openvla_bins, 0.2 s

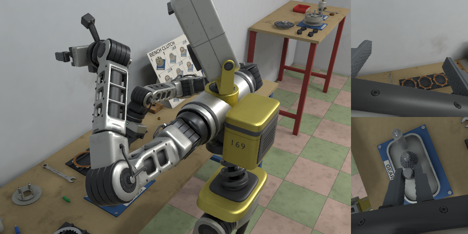R -192 121 1284, -37 92 14, -71 -37 60, 16. L -258 -174 993, -57 -16 80, 81 -22 54, 110. Base. Camera 956, -1 -84 -54

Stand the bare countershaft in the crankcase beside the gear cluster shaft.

128 147 140 128 128 128 0 128 128 128 128 128 128 255 128 128 128
